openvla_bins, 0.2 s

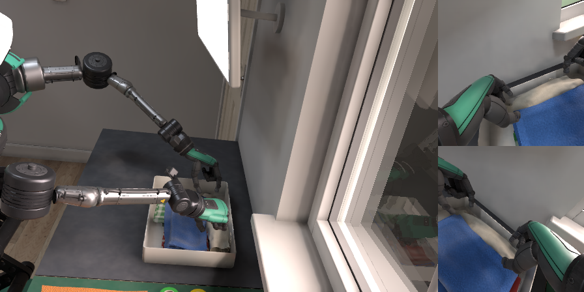R -20 223 1201, -4 71 70, 92 -24 30, 25, tips 15 19 124, 15 74 125, 6 44 74, -10 40 66, -21 39 59. L -35 138 1367, 8 99 9, -100 9 -4, 25, tips 15 -19 124, 15 -75 126, 7 -43 74, -10 -40 66, -21 -39 60. Base. Camera 808, 13 -89 -44

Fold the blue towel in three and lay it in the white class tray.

127 119 124 128 129 128 76 128 126 128 128 130 128 128 128 128 128 128 128 128 128 128 127 119 125 128 128 128 73 129 129 128 128 126 128 128 128 128 128 128 128 128 128 128 128 128 128
